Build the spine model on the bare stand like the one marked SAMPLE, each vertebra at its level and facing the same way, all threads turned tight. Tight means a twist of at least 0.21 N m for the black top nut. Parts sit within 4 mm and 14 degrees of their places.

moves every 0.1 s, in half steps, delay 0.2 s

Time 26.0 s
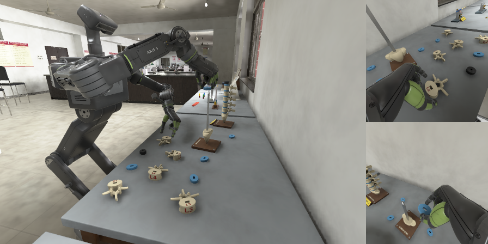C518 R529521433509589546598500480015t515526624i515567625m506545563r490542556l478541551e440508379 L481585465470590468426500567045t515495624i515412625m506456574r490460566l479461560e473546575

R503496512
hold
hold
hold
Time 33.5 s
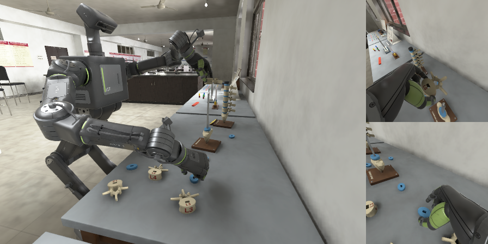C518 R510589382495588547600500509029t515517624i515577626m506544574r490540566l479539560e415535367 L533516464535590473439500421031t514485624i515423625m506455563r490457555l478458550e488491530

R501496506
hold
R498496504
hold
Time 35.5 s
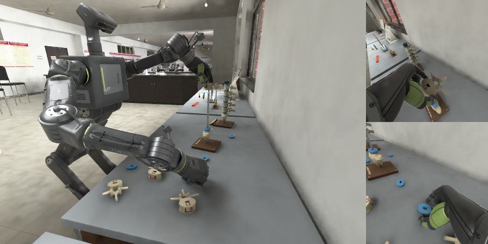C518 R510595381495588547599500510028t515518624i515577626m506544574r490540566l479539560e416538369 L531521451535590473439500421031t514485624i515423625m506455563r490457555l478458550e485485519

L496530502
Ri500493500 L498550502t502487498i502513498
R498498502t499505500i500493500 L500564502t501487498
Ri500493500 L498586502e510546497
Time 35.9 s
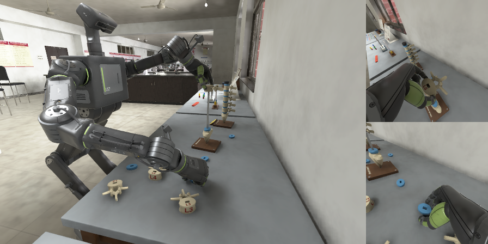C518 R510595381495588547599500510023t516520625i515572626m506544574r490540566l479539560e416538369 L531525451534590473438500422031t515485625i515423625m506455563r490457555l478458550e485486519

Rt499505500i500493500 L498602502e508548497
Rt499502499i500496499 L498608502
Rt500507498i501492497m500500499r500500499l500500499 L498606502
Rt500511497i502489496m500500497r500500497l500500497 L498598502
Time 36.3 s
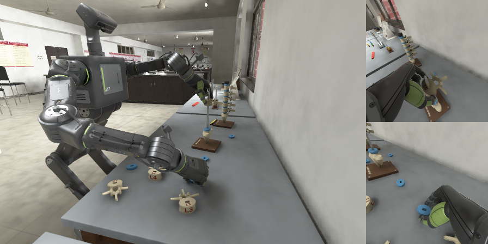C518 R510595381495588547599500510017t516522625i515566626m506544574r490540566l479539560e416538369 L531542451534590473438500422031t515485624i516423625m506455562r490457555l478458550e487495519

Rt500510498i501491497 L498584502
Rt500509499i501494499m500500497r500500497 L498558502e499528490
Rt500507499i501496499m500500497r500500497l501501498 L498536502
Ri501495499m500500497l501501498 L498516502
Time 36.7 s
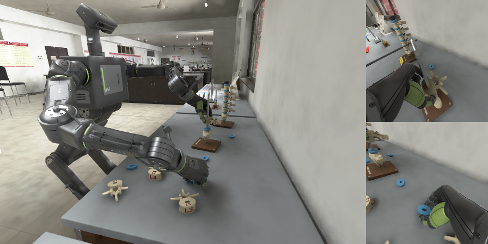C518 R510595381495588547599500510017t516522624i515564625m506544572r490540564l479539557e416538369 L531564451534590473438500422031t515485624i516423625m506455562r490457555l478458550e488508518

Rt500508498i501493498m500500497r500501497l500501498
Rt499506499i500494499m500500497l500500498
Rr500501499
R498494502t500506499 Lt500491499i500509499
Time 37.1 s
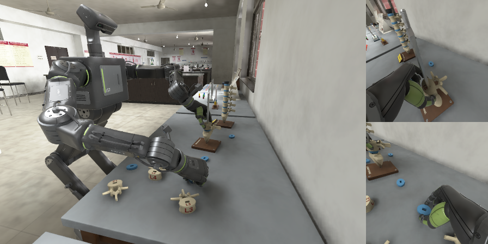C518 R510595381495588547599500510017t516523624i515566626m506544569r490540561l479540555e416538368 L531569451534590473438500422031t515485624i516423625m506455562r490457555l478458550e488510518

R498472504r500501500e500482496 Lt500497500i500503500
R501444506500502500500 Lt500501500i500499500
R504416520500508500500 L498496502t500503500i500497500
R504404540500512502500 L496494504t500505500i500495500
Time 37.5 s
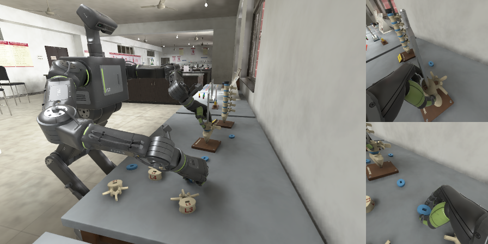C518 R510593381495588547599500510017t515523624i515566626m507544566r490541560l479540554e416537368 L531569451534590473438500422031t515485624i515422626m506455562r490457555l478458550e488509518

R510394559500518500500i501493498 L487474511t500506500i500494500m500501505r500502504l500502504
R515392571500522500500t500508499i501492498r500500499 L474456521500502500500t500504500m500501506l500501503
R516394579502524500500t501509499i502491498m500500499r500501498l500501499 L442460540500514500500i500498500m500500506r500502507l501502506
R516394579502526500500t501510498i502490497m500501498l500501498 L413478555500528500500m500500506l501501502
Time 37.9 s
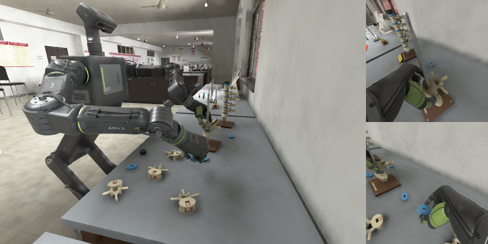C518 R512574388499588547600500501017t515523624i515566626m507544566r490541559l479540554e412528364 L530567451534590473438500422038t515490624i515417626m506456563r490457556l478458551e488508519

R514396579502526502500t501511498i502489497m500501497r500501498e529456505 L407498552500548502500m500500506r500500503l501502504
R516396579500526502500t501512497i501488496e539452512 L415508535502568502500t500499500r500500502e503486592
R518396577500526502500t501513497r499501498e548456521 L424514522502578502500r500500502e497488593
R518398579502526500500i501489497m500500499l500501499e557454528 L427516517502580502500m500500501r500500502l500500502e493490591
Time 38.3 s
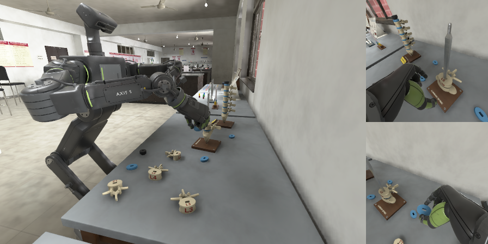C518 R516552404508588546599500483017t515523625i516565625m507545565r490542558l478541552e416519363 L515562461528590466423500436041t515492624i515415626m506456572r490459563l479461556e491504534

R518402581502524500500t501512497 L429516515502578502500r500500502e489494586
R521410586500522500500 L429516515502578502500e482502582
R527428588500518500500t501510498i502490498 L429516515500578502500r500501501e478502581
R529452584500514502500t501509499i502491498 L429518515500580500500e477496571
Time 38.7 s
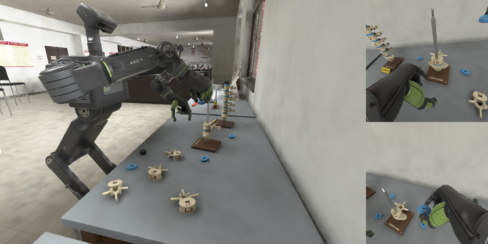C518 R521531420517588544594500465016t515524624i515565625m507545563r490543556l478542551e427509368 L498566464505591458401500488040t515491624i515415626m506456574r490459565l478461559e490502553

R525466564500508500500t501505499i501494498m500500501r500500501l501499501 L431510511500580500500
R516488543i500494498m500499502r500499502l501499502 L431516509502578500500
R508498519m500499503 L437516508502570500500e489470515
R501496506t500506499r500499502 L446510505500562500500
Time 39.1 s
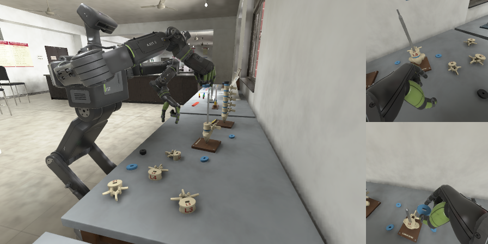C518 R528519437521588542589500455017t516523624i516565626m507545563r490543556l478542551e440501380 L482569468481591463411500545040t515491624i515415626m506456574r490460566l478461559e485501568

L458506504500546500500
L472504503500530500500
L484502502500516500500
hold
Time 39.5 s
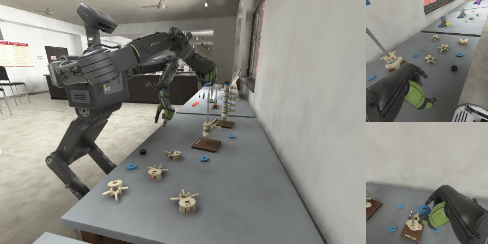C518 R529519440521588542589500455017t516523624i515565625m507544565r490542558l478541553e442500382 L470572470467591475439500580040t515491624i515415626m506456574r490460566l478461559e484494569

Ri501494499m500500501r500500501l500499501
hold
hold
hold
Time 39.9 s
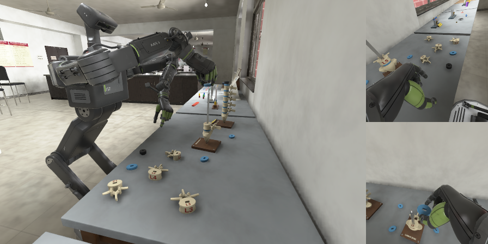C518 R529519440521588542589500455017t516523624i515565625m507544566r490542559l478541553e442501382 L468572471466591477445500584040t515491624i515415626m506456574r490460566l478461559e484492568

R496498498 L498498498
R496500496 L498498496
hold
hold
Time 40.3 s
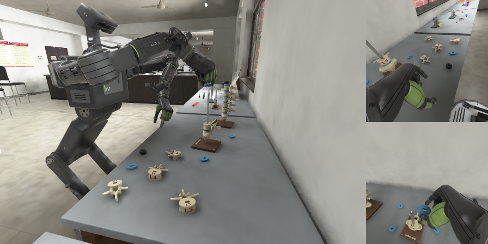C518 R529519440521588542589500455017t516523624i515566625m507544566r490542559l478540554e442501382 L469572470466591477445500584040t515491624i515415626m506456574r490460566l478461559e484492568

hold
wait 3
R504500524500502500500
R513506545
R513510551500502500500
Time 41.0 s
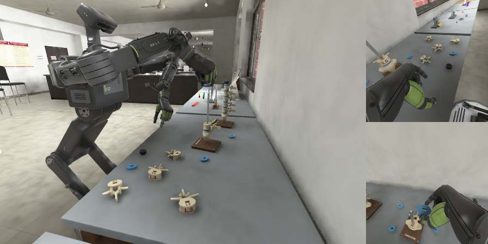C518 R529519440522588542589500455017t516523624i515566626m507544566r490542559l478540554e442501381 L468572470466591477445500584040t515491624i515415626m506456574r490460566l478461559e484492568

R510514539
R504514522
R501514506
R498508500 L496498498
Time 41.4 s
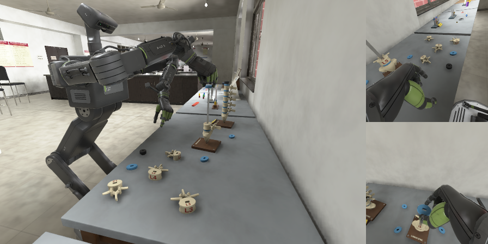C518 R532522449522588542589500454017t516523624i515566626m507544566r490542559l478540554e447501388 L469572470466591477445500584040t515491624i515415626m506456574r490460566l478461559e484492568

hold
hold
hold
R498512498
R498526498
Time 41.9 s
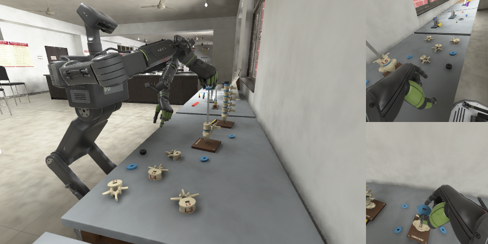C518 R533524449522588542589500454017t516523624i515566626m507544566r490542559l478540554e447502388 L468572470466591477445500584040t515491624i515415626m506456574r490460566l478461559e484492568

R496542498
R496554498e495524492
R498574498
R498590498
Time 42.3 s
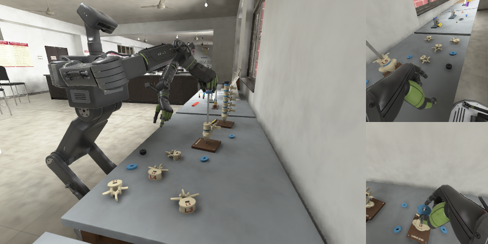C518 R532529449522588542589500454017t515523624i515566625m507544566r490542559l478540554e447506388 L468572470466591477445500584040t515491624i515415626m506456574r490460566l478461559e484492568

R498600500
R498598498e494548499
R498586498498502500500
R498566498
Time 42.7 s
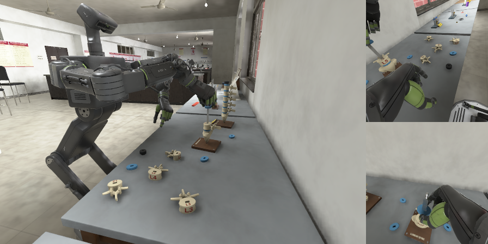C518 R532548449522588542589500454017t515523624i515566625m507544566r490542559l478540554e445515386 L468572470466591477445500584040t515491624i515415626m506456574r490460566l478461559e484492568

R498548498500500500500
R498530500
R498514498
hold
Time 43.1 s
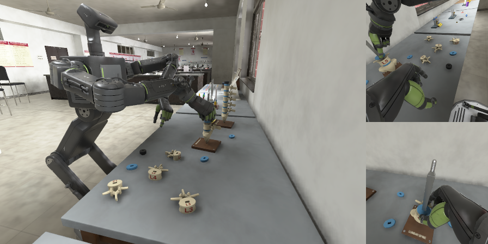C518 R532564449522588541589500454017t516523624i515565625m507544566r490542559l478540554e444523387 L468572470466591477445500584040t515491624i515415626m506456574r490460566l478461559e484492568

Rt500508499
Rt500509498i501493498m500501499r500500499l501501499
R498498500500500500500t500510498i501491498m500501498r500501498l501501498
hold
Rm500500498r500501498l500501498
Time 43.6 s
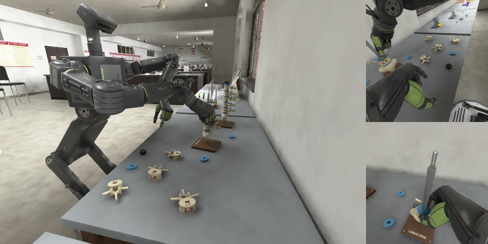C518 R532565449522588541589500454017t516523624i515565625m507544566r490542559l478540554e444524387 L468572470466591477445500584040t515491624i515415626m506456574r490460566l478461559e484492568

Rr500501498
R498498500
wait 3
Ri501492498m500501499
Rt500504499i501496499
R498502500t500499500i500501500m500499500
Rt500498500i500502500m500499501
Rt500496500i500504500
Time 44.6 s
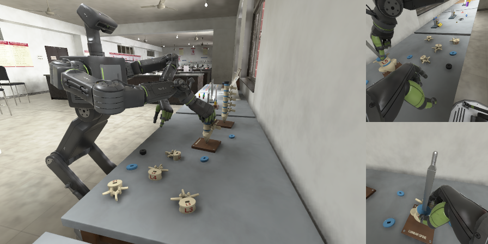C518 R532565449522588541589500454017t516523624i515565626m507545563r490543556l478542551e444524387 L468572470466591477445500584040t515491624i515415626m506456574r490460566l478461559e484492568

Rt500489500i500514500m500500503r500498502l500499502
Rt500483500i500520500m500500506r500499503l501498503
Rt500489500i500516500m500499507r500498507l501498506
Rt499495500m499499507l500499503
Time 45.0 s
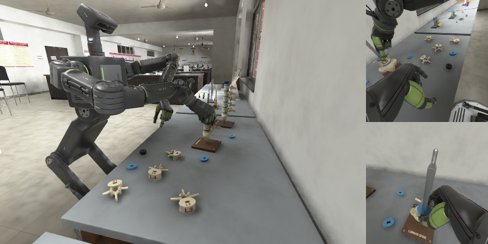C518 R532566449522588541589500454024t516518624i515571626m507544564r490543556l478542551e444524387 L468572470466591477445500584040t515491624i515415626m506456574r490460566l478461559e484492568

Rr500500504
Rm500500503r500500502l500500502
Rr500500502
R498496498
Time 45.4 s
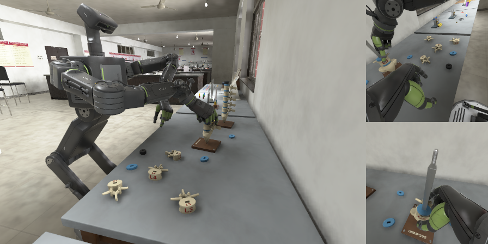C518 R532566449522588541589500454042t515507624i515586626m506543573r490541563l478540556e444524387 L468572470466591477445500584040t515491624i515415626m506456574r490460566l478461559e484492568

R495484492l500500502
R490464485m500500501r500499501
R476460458
R456472426500498500500l501499501
R440490408500490500500e426488423
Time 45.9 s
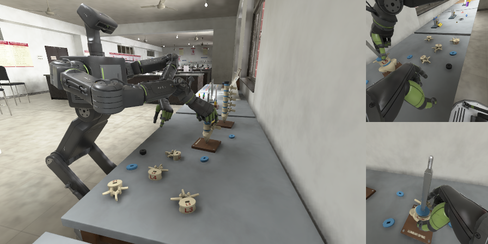C518 R532562448522588542589500454042t515507624i515586626m507543574r490541565l478540559e443522385 L468572470466591477445500584040t515491624i515415626m506456574r490460566l478461559e484492568

R428508407498484502500e412488421
R423522411498480502500
R419530416498476500500
R421530420498474500500
